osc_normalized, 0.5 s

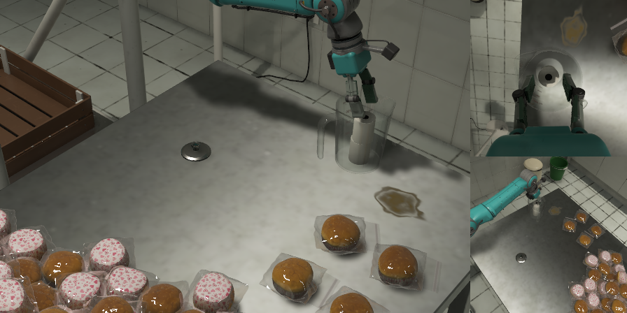R 1171 140 150, 36 6 -93, 15 -99 0, 52. Camera 1850 -1048 1093, -51 59 -63, 75 66 0

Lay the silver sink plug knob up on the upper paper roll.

[-0.437, -0.347, 0.144, 0.005, 0.074, -0.143, 0.05]
